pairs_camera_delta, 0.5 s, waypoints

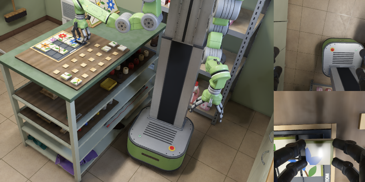R -363 -344 1831, -8 75 65, 83 41 -37, 41, tips 18 -29 146, 18 29 146, -18 29 146, -18 -29 146. L 351 111 1414, -8 75 66, -91 -32 25, 126, tips 18 74 147, 18 -74 147, -18 -74 147, -18 74 147. Base. Camera 1034, 8 -75 -66

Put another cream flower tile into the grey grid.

R: position x=-1 y=+11 z=+11 rotation rx=+0.7 ry=-0.2 rz=+0.2 grip=-15 thumb thumb_x=+0 thumb_y=+15 thumb_z=-5 index index_x=+0 index_y=-23 index_z=-8 middle middle_x=+0 middle_y=-23 middle_z=-8 ring ring_x=+0 ring_y=+23 ring_z=-7 | L: position x=+0 y=+0 z=+0 rotation rx=+0.0 ry=+0.0 rz=+0.0 | base forward=+0 left=+0 turn_left=+0.0
